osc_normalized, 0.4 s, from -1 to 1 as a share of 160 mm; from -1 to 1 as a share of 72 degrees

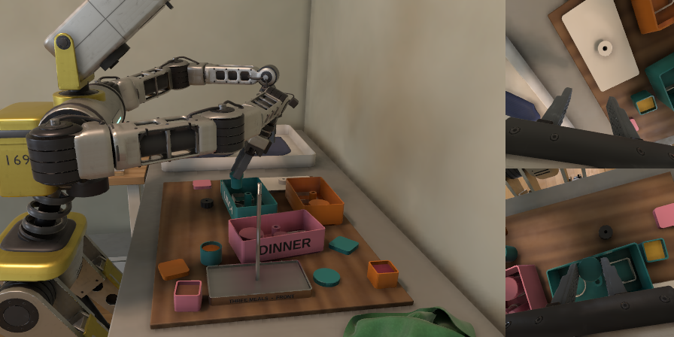R 387 129 914, -45 0 -89, 0 100 0, 36. L 511 370 924, 0 0 -100, -66 -76 0, 56. Base. Camera 260 -951 1310, 15 93 -34, 99 -15 2

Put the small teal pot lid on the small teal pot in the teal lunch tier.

[0.011, 0.000, -0.217, 0.000, 0.000, 0.000, 0.99, 0.000, 0.000, 0.000, 0.000, 0.000, 0.000, -0.02, 0.000, 0.000, 0.000]
